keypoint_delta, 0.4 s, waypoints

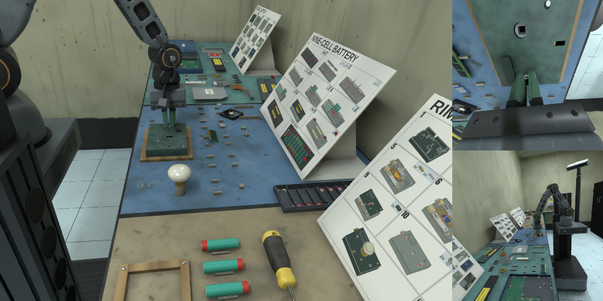R -150 384 797, 0 100 -1, -97 0 -25, 8. Base. Camera 1225, 2 51 86, 100 -4 0

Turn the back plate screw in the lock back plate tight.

R500499500515500504486500496 B500500500
